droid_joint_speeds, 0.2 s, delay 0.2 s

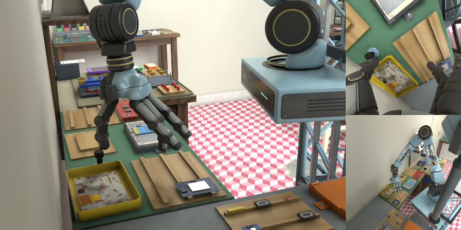R joints 27 37 55 130 -45 39 -96, 493 168 79, -8 4 -100, -92 39 8, 130, tips 0 -78 177, 30 125 157, 0 75 178, -30 121 160. Torso joints 477. Base. Camera 428 1025 442, -4 -94 -33, -100 5 -4

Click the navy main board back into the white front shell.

[-0.23, -0.09, 0.10, 0.18, -0.17, -0.05, -0.05, 0.31, 0.000, 0.022, 0.003, 0.000, 0.000, 0.000, 0.000, -0.034, 0.002, 0.000, 0.000, 0.000, 0.000, 0.000, 0.000, 0.00]
